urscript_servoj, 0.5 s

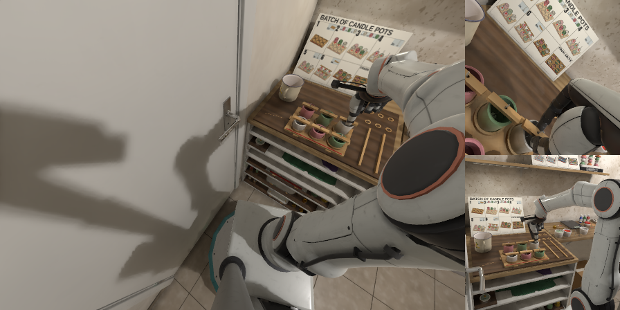R joints 19 -3 115 -31 38 5, 563 -218 97, -7 -18 -98, 92 -40 1, 2, tips 22 50 176, 23 83 178, 9 63 92, -15 60 82, -31 59 74. Torso joints 377. Camera 7 170 578, 50 11 -86, 21 -98 0
servoj([0.3393, -0.0606, 2.0131, -0.5443, 0.6573, 0.0861])
rq_move(252)
set_thumb([0.022, 0.050, 0.176])
set_index([0.023, 0.083, 0.178])
set_middle([0.009, 0.063, 0.092])
set_ring([-0.015, 0.060, 0.082])
set_little([-0.031, 0.059, 0.074])
set_torso([0.377])

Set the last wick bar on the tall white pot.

servoj([0.3393, -0.0614, 2.0138, -0.5444, 0.6569, 0.0867])
rq_move(247)
set_thumb([0.022, 0.047, 0.176])
set_index([0.023, 0.085, 0.178])
set_middle([0.009, 0.062, 0.092])
set_ring([-0.015, 0.059, 0.082])
